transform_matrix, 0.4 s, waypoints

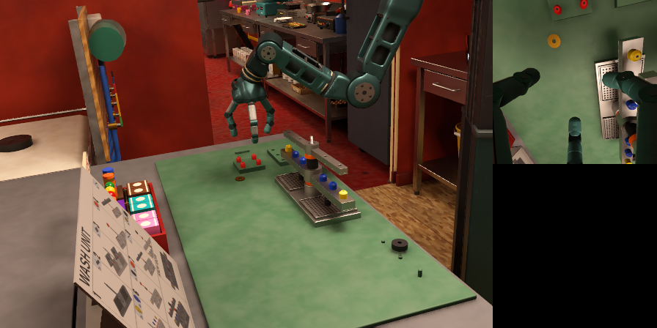R 502 81 1046, -1 0 -100, -98 21 1, 84, tips 0 -57 153, 41 24 152, -41 24 152. Base. Camera 184 1394 1487, 24 -90 -37, -97 -22 -9
matrix: -0.211 -0.977 -0.014 0.502 -0.977 0.211 0.001 0.081 0.002 0.014 -1.000 1.046; gripper: 0.084; thumb: 0.000 -0.057 0.153; index: 0.041 0.024 0.152; middle: -0.041 0.024 0.152
base: 0.000 0.000 0.000

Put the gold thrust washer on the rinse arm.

matrix: -0.225 -0.974 -0.006 0.554 -0.974 0.225 -0.001 0.054 0.002 0.006 -1.000 0.971; gripper: 0.051; thumb: 0.000 -0.040 0.147; index: 0.027 0.015 0.137; middle: -0.027 0.015 0.137
